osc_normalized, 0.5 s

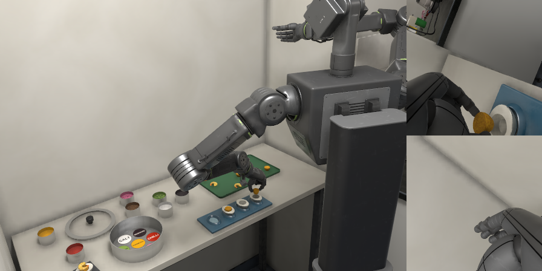R 503 17 655, 51 86 -2, 83 -50 -25, 81, tips 13 -10 103, 18 89 104, 3 90 105, -11 90 102, -24 88 86. L 322 161 68, 30 2 -95, -6 100 0, 12, tips 13 -23 104, 13 -57 105, 5 -37 58, -8 -34 51, -18 -34 46. Base. Camera -883 573 871, 90 -16 -40, -20 -98 -6

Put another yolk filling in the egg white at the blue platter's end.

[0.000, 0.000, 0.000, 0.000, 0.000, 0.000, -1.00, 0.000, 0.000, 0.000, 0.000, 0.000, 0.000, 0.000, 0.000, 0.000, 0.000, 0.000, 0.000, 0.000, 0.000, 0.000, 0.005, 0.003, -0.105, 0.000, 0.001, -0.015, 0.81, 0.000, 0.000, 0.000, 0.000, 0.000, 0.000, 0.000, 0.000, 0.000, 0.000, 0.000, 0.000, 0.000, 0.000, 0.000, 0.000, 0.000, 0.000]
